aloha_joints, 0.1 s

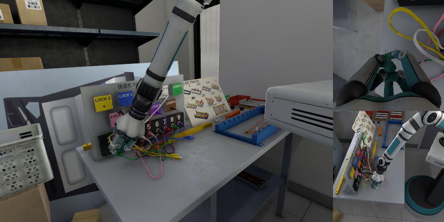R joints -49 50 96 -108 -14 -84, 455 546 95, 13 51 -85, -40 -76 -51, 24, tips 0 16 122, 10 -1 145, -15 -20 74, 12 -15 97, -12 -6 146. Torso joints 765. Base. Camera -130 504 386, 94 -23 -27, -26 -96 -7
[-0.857, 0.878, 1.682, -1.878, -0.247, -1.461, 0.15, 0.000, 0.016, 0.122, 0.010, -0.001, 0.145, -0.015, -0.020, 0.074, 0.012, -0.015, 0.097, -0.012, -0.006, 0.146, 0.765, 0.000, 0.000, 0.000]

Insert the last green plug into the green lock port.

[-0.907, 0.824, 1.763, -1.803, -0.065, -1.285, 0.20, 0.000, 0.028, 0.102, -0.001, -0.001, 0.139, -0.013, -0.018, 0.090, 0.012, -0.017, 0.093, 0.000, -0.004, 0.139, 0.765, 0.000, 0.000, 0.000]
